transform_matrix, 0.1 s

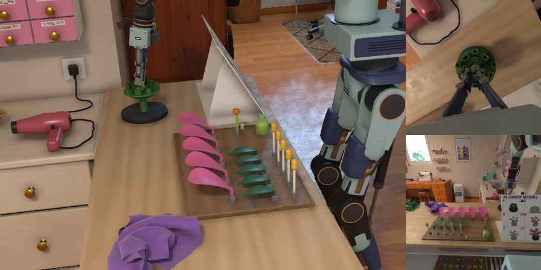R 724 -82 915, 17 -6 -98, -30 -95 0, 11. Base. Camera 650 1708 1527, -6 -90 -42, -99 10 -7
matrix: 0.940 -0.299 0.167 0.724 -0.293 -0.954 -0.057 -0.082 0.176 0.004 -0.984 0.915; gripper: 0.011
base: 0.000 0.000 0.000

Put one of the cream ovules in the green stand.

matrix: 0.940 -0.299 0.167 0.724 -0.293 -0.954 -0.057 -0.082 0.177 0.005 -0.984 0.910; gripper: 0.007
